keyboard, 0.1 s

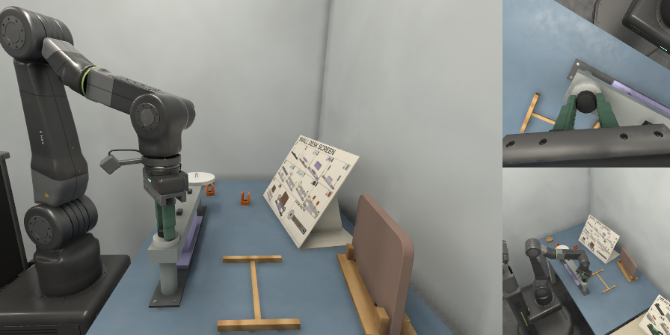R -164 257 477, 0 100 0, -59 0 81, 29. Base. Camera 405, 1 25 97, 100 -3 0

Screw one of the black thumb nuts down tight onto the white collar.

> e12 x3
